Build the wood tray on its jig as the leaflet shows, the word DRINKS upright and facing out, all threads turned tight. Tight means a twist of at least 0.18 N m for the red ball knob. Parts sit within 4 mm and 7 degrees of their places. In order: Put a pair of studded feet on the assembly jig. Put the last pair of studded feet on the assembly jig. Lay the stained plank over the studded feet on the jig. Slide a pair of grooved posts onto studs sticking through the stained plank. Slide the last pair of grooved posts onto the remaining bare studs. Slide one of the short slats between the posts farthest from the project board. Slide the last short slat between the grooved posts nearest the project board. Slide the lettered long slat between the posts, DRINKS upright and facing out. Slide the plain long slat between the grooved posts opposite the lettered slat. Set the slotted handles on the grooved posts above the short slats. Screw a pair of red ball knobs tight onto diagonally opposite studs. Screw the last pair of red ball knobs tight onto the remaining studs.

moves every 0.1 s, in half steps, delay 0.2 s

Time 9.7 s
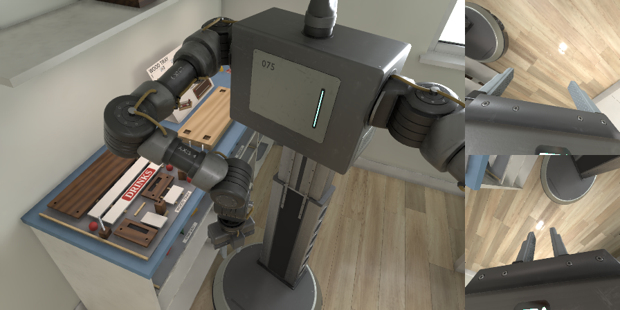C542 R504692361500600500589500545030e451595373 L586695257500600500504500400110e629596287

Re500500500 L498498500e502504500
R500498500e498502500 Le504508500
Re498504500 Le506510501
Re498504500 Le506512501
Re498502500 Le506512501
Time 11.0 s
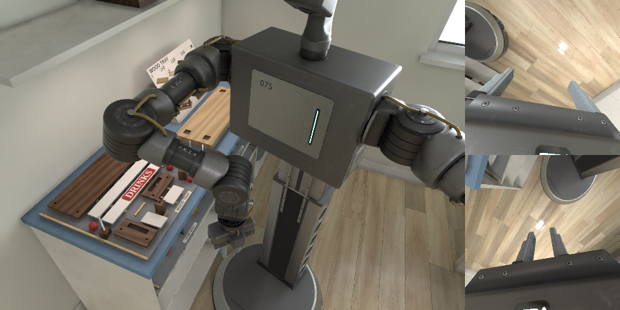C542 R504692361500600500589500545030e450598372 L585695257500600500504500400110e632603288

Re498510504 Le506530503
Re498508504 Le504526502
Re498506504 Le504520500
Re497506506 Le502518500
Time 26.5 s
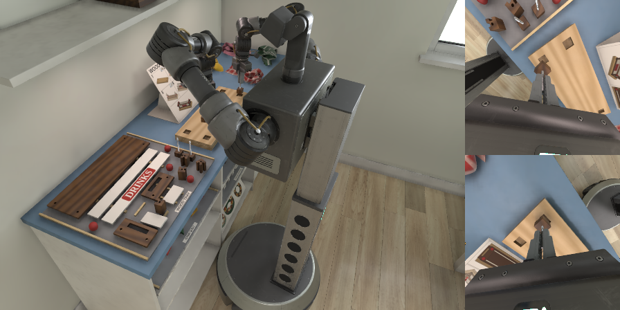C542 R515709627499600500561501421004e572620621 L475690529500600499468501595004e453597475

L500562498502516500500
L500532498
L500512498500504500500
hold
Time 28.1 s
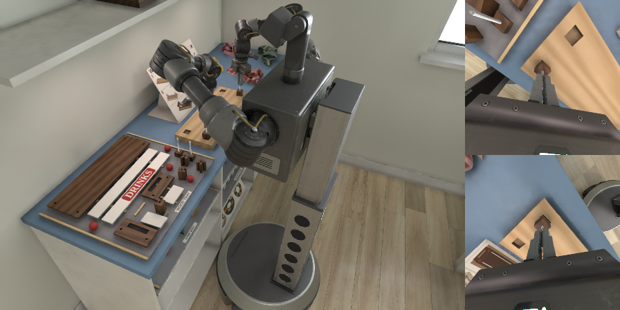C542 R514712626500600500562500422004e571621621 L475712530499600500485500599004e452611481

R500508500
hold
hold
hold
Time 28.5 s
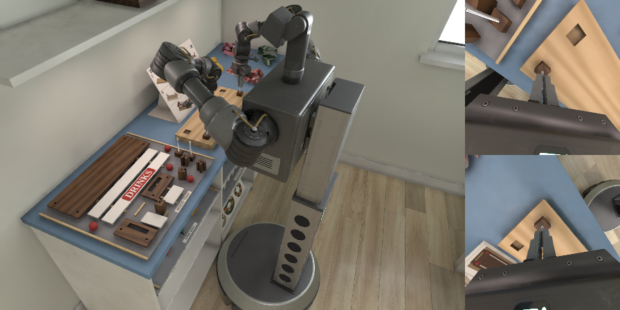C542 R515715626500600500562500422004e571622622 L475714530499600500485500599004e452613482

R500506500 L498508498
R500512500 L498514500
R500510500
R500504500500500500526 L498504500500500500526
hold
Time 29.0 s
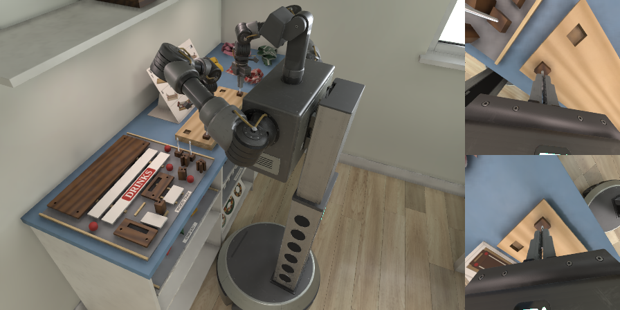C542 R515716626500600500562500422004e570623622 L475716530499600500485500599004e452614482

hold
hold
hold
hold
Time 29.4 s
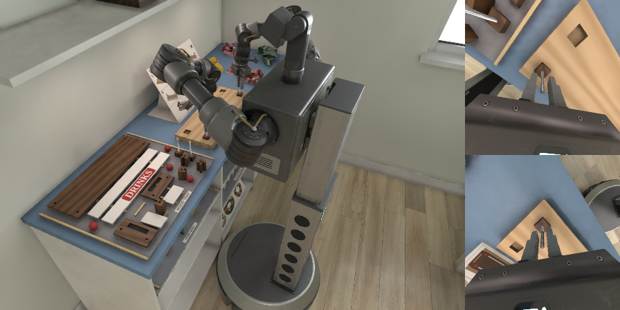C542 R515716626500600500562500422024e570623622 L475716530500600500485500599030e451615482

hold
hold
R495482492 L500476498
R488466479500498500500 L499450494
R470470449500494500500e472474494 L488430475
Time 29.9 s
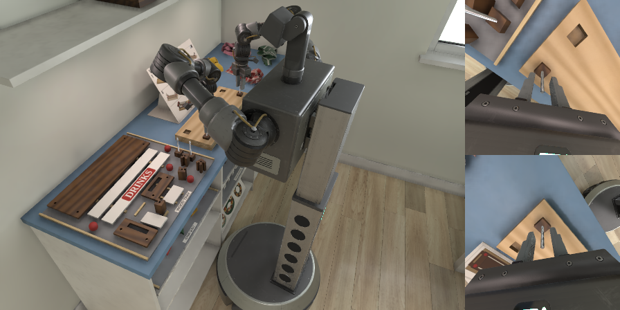C542 R515716626500600500562500422030e570623622 L475716530499600500485500599030e452614482

R455486422500492500500 L474428452
R444496407500490498500 L458450424e458450428
R442500403500490500500 L450478407e447468417
R442500405500490500500 L446496401498498498500e443484413
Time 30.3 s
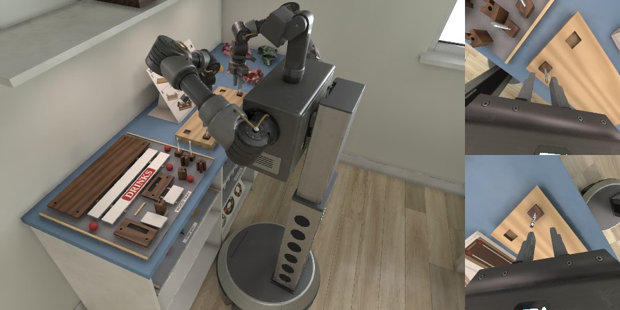C542 R509711617500600500565500424030e565619620 L473704525499600500485500599030e449605475

R446502405498490500500 L452502405e447492415
R444500405498490500500 L464514429
R444500405498490500500 L480524456500500500500
R444500405500490500500 L491520483
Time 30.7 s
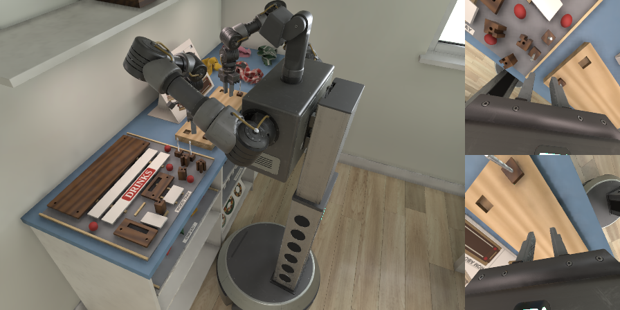C542 R499711599500600500569500428030e549617617 L464701508500600500484500599030e438600458

R444500407500490500500e412492454
R444500405500490502500e414490448 L500502500
R446500405500490502500e417494445
R446500405498490500500e421500443
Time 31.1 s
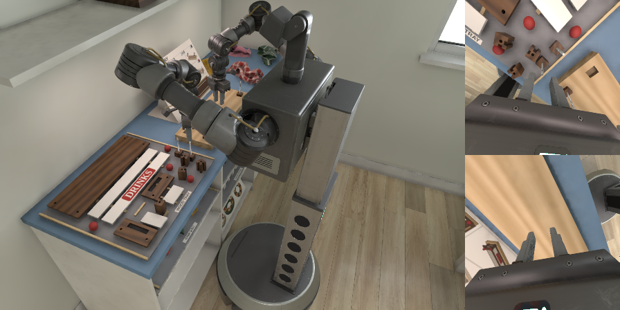C542 R486712577501600500575500434030e530616609 L460704500500600500484500599030e434603453

R448500409498492500500e425502439
R458500428500494500500
R468498449500494500500
R484500473
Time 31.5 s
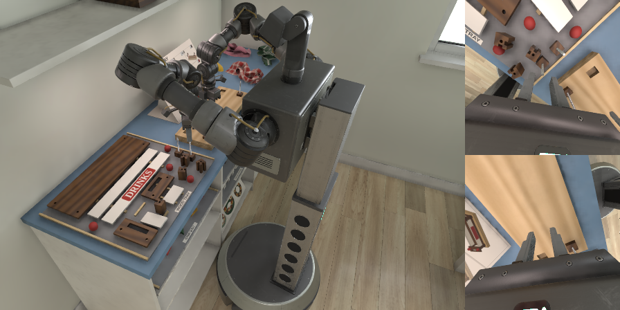C542 R475712558500600500579500439030e513615596 L460705499500600500484500599030e434603453

hold
hold
hold
hold
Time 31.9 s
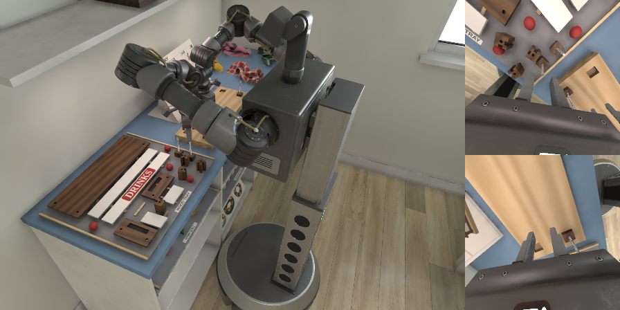C542 R471712550501600500581500441030e508615590 L460705500500600500484500599030e434603453

hold
hold
hold
L500520500500502500500
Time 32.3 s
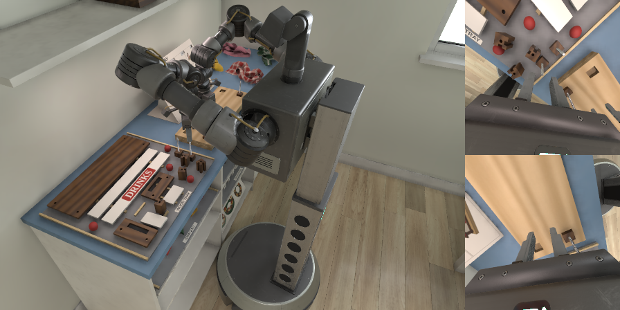C542 R471712551500600500581500441030e508616591 L460705500500600500484500599030e434603453

L500542498500506500500
L500558498
L500558500
L500550500
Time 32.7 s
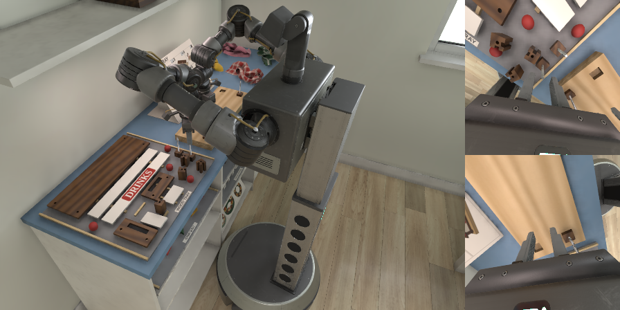C542 R471712551500600500581500441030e508616591 L460710499500600500487500599030e434606455

L500534500
L500518498
hold
L502500500
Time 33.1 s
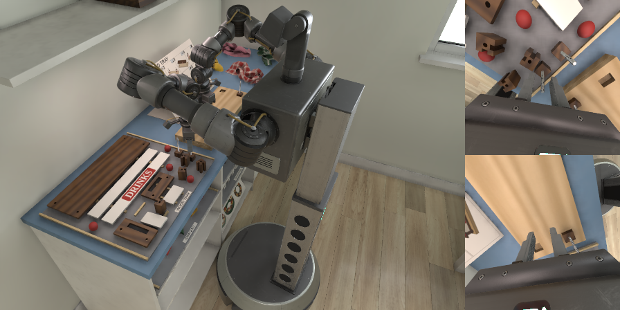C542 R471712551500600500581500441030e508616591 L460719499500600500487500599030e432614457

L502498500500500500470
hold
L500500500
hold
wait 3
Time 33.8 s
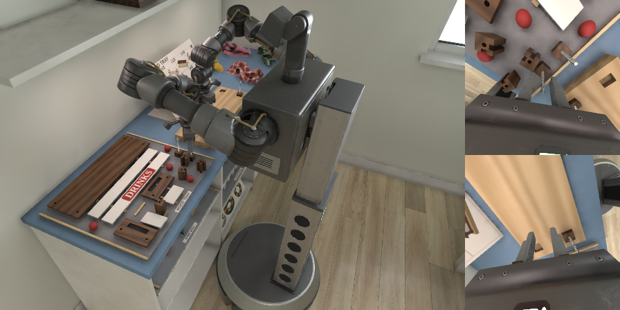C542 R471712551500600500581500441030e508616591 L460720499500600500487500599030e432615458

hold
hold
hold
hold
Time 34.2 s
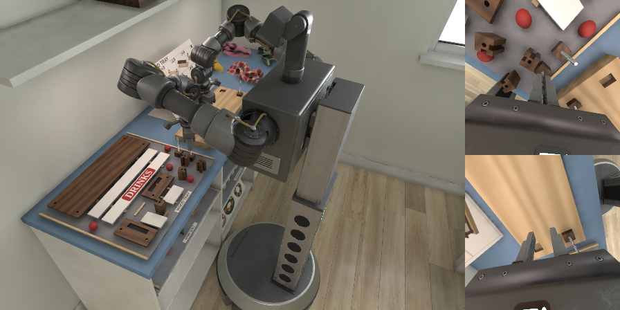C542 R471712551500600500581500441030e508616591 L460720499500600500487500599004e432615458

hold
L500476500e506474497
R500496498 L498450498
R497478492 L493422487
R490464479 L485412471
R472466449 L471426443
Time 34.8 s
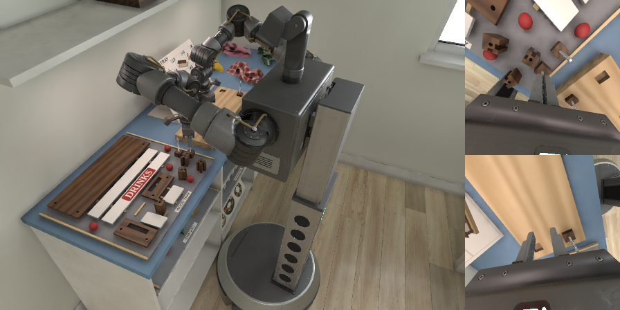C542 R471711551501600500581499441030e508615591 L460713499500600500487500599004e433610456

R455478420 L457454418
R444486401e441490415 L446478405e477478396
R443488399500500500500e446492409 L442492401e479488394
R444488401e450496407 L446498401e483498392
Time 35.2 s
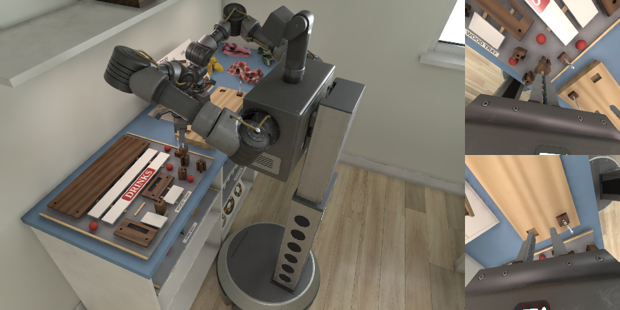C542 R464705539500600500581500441030e502612583 L453700486500600500487499599004e431600441

R448488403e454502406 L448498403
R450486405e460502404 L448500405
R450490407e466502403 L450504409
R462506430 L464520435
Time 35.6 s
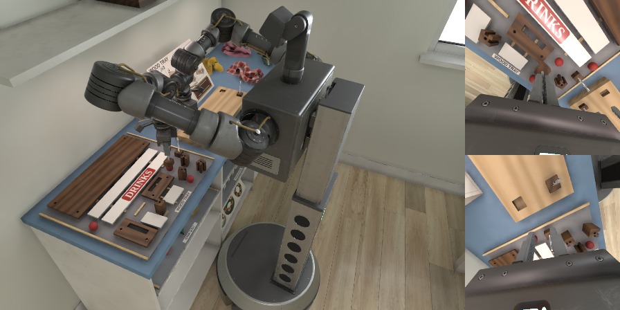C542 R454703520501600500581500441030e492611563 L443699468500600500487500599004e427599417

R477520460 L481532464e489536467
R491518487 L495524490e489532489
Le496512500
hold
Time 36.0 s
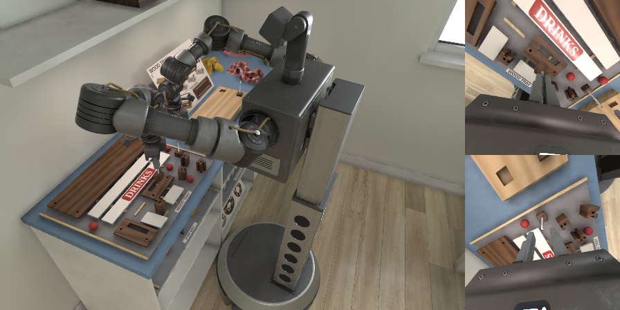C542 R446704505501600500581500441030e486613547 L435704453500600500487500599004e426603402

hold
hold
hold
hold
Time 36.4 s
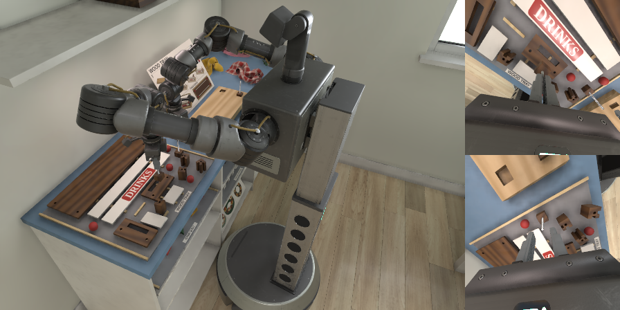C542 R446705505500600500581500441030e486614547 L435704454500600500487500599004e425605401

hold
hold
hold
hold
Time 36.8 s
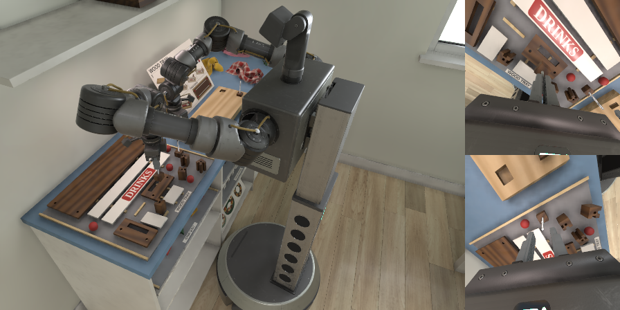C542 R446705505500600500581500441030e486614547 L435704454500600500487500599004e425605401

R500522500
R502544502
R502558502
R500558502
